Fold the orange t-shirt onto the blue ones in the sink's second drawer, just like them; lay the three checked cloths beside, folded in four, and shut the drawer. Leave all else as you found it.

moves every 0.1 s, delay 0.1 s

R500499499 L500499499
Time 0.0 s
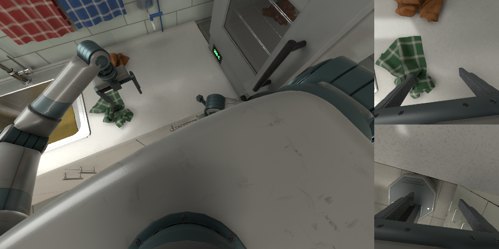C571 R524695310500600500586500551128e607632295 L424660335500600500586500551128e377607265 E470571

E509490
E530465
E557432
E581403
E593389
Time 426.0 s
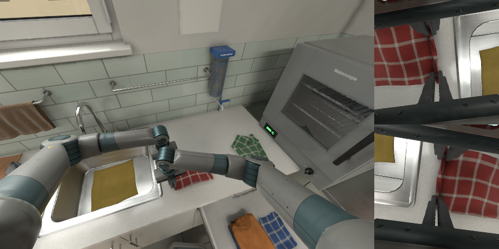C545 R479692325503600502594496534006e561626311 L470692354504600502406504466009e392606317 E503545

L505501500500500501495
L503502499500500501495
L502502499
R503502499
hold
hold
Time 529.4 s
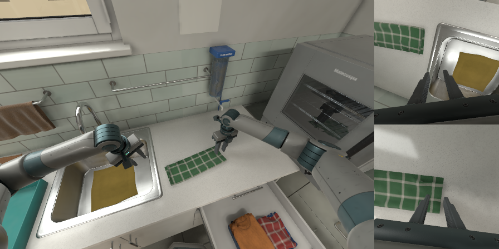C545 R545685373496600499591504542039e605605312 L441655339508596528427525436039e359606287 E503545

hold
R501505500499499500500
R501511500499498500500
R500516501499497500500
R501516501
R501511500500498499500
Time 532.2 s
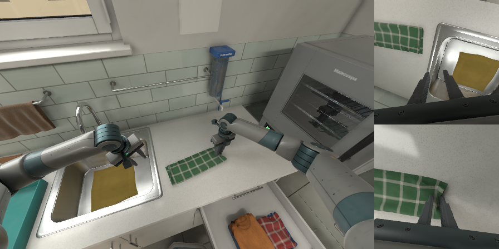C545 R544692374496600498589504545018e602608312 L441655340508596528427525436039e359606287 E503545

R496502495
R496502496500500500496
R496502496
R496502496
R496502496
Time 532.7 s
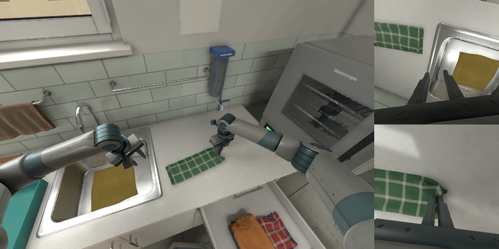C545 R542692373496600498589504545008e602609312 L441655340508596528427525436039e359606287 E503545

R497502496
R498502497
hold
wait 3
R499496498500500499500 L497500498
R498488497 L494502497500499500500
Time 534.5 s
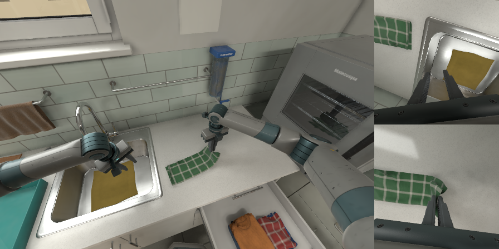C545 R531673367502600502590498543007e599603317 L430659336505595530430525433039e350601276 E503545

R467483482502501498500e477496512 L483505494501498501500
R466486482 L483505494
R465489482502500498500 L484505494501498501500
R465492482501500498500 L484505494
R464495481501501498500 L484506493501498501500
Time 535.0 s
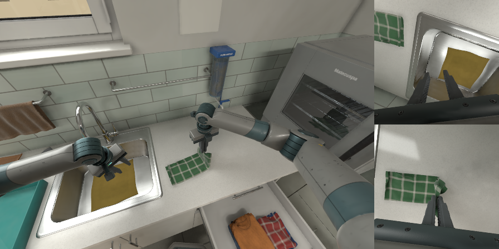C545 R517665360505600504590494542007e591601321 L422662333503595531431525432039e346597270 E503545

R464498481501501498500 L484506493
R464501480501501498500 L484505494501498502500
R464503481501501498500 L486504495
R465507481502501498500 L490502496
R465510482 L495501497
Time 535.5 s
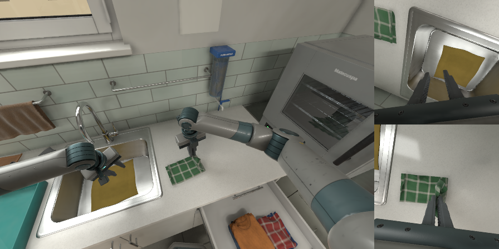C545 R502665353508600506591490541007e578604323 L415665331501595532432524431039e343593265 E503545

R467514482502501498500
R468516483502501498500
R469519483502501498500
R470522484502500498500
R473526485502501498500e469511494
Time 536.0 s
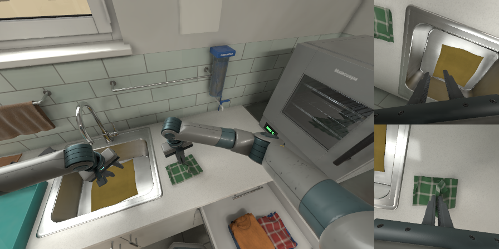C545 R489670346511599508591487540007e565608323 L414665331500595532432524430039e343592264 E503545

R477529487502501498500
R482533489502501498500
R486534491502501498500
R491531493502501498500
R494526495
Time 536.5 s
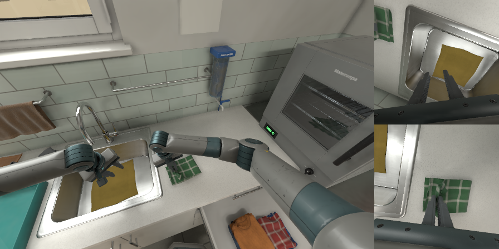C545 R480682342515598510591483538007e554614320 L414665331500595532432524430039e343593264 E503545

R497516497502500499500
hold
hold
hold
hold
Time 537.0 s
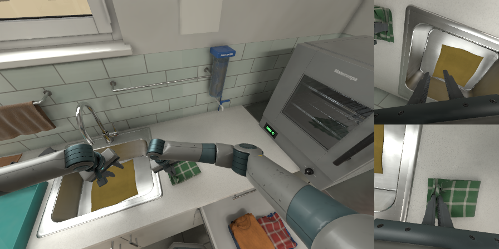C545 R478689340516598511591481537007e551617317 L414665331500595532432524430039e343593264 E503545

hold
hold
L502499499
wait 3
R499499499500500501496
R498499498500500501511
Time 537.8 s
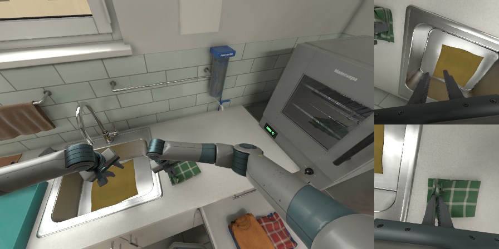C545 R478689340516598512591481537007e551617317 L414665331500595532432524430039e343593265 E503545

R495500497499500502500
R493500496499500503506
R491500495499500504500
R489500494498500505497
R487500493497500506500
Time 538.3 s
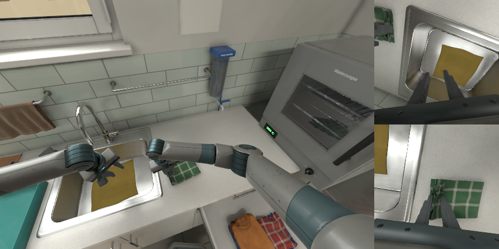C545 R475690340513599511591484538022e550617317 L414665331500595532432524430039e343593265 E503545

R485499492496500507500
R484498492496500508500
R485495492496500508510
R489488494497500507500
R493480496499500505510
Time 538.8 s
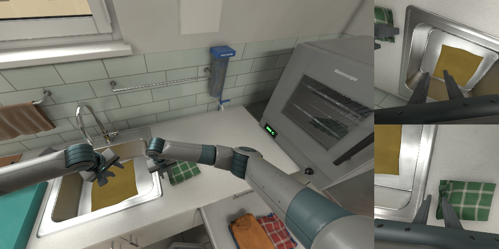C545 R470689337505600506592494538031e550619316 L414665331500595532432524430039e343593265 E503545

R498474498500500504500e506490508
R503472501500500504511
R513476506
R524481512500500502512
R533487516
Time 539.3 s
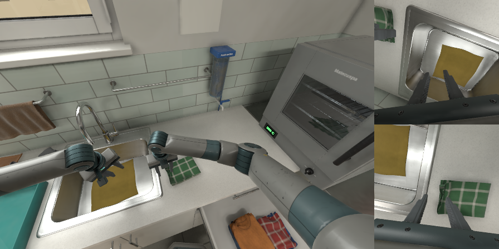C545 R469681337498600505592500538052e554616318 L415665331500595532432524430039e343593265 E503545

R538490518500500500506
R534493516
R528494513
R518496508
hold
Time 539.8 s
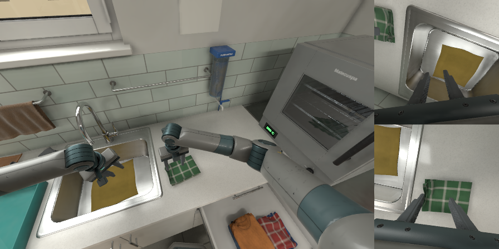C545 R482677344498600505592501538070e565614319 L414665331500595532432524430039e343593265 E503545

hold
hold
hold
R507500501500500500497
R514501504499499501490
R524502508497498502500
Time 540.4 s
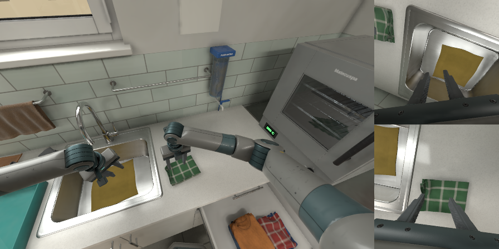C545 R483676345498600505592500538069e567613320 L414665331500595532432524430039e343593265 E503545

R532503511496497503494
R538504513496497503500
R540505513496497503495
R538508513496498503500
R535512512497498502500
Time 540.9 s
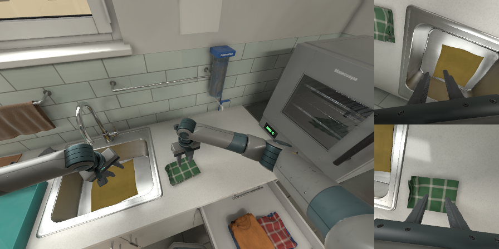C545 R495678350495600500591505541049e578613318 L414665331500595532432524430039e343593264 E503545

R529514510
R522515507
R514510504e507499498
R507506501500500500497
R503502500500500500497
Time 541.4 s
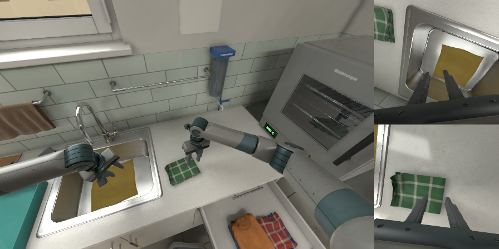C545 R505683354493600497590508543049e585613316 L414665331500595532432524430039e342593264 E503545

R502500499
hold
hold
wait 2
R501502499
R501506499
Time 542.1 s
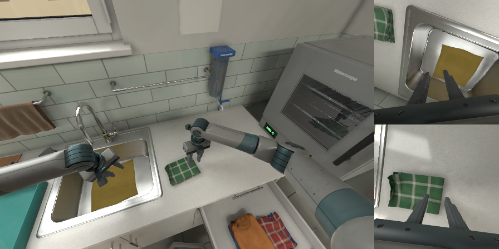C545 R506684354493600497590508543046e586613316 L414665331500595532432524430039e342593264 E503545

R501511499
R501515498
R501515498
R501512498
R501507499
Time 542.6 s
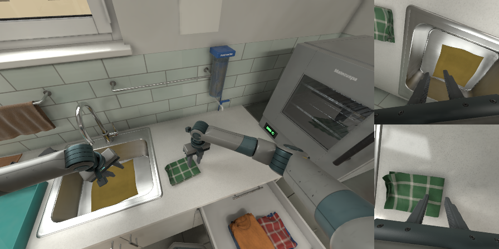C545 R506689354493600496590508543046e585615315 L414665331500595532432524430039e342593264 E503545

hold
hold
R501500499
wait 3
R501501499
R501502499
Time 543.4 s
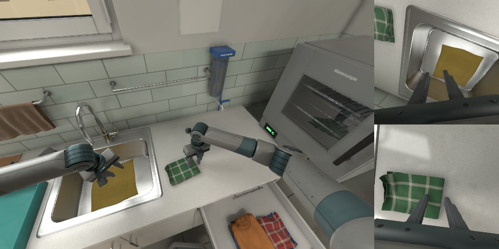C545 R506691354493600497590508543046e585616314 L414665331500595532432524430039e342593264 E503545

R501503499
R501503499
R500503498
R500503498
R500503498
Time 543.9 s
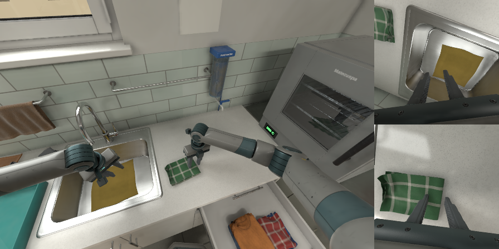C545 R506692354493600497590508543046e585616314 L414665331500595532432524430039e342593264 E503545

R500503499
R501503499500500501500
hold
hold
hold
R500503498500500501493
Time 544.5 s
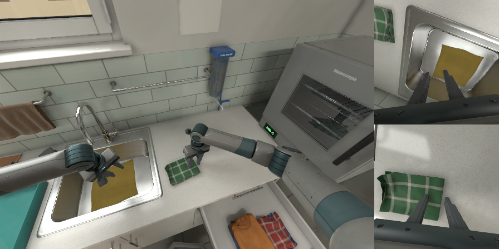C545 R506692354493600497590507543046e585616314 L414666331500595532432524430039e343593265 E503545

R498502497
R496502496500500501492
R494501495
R493501495500499501490
R493501495500499501490
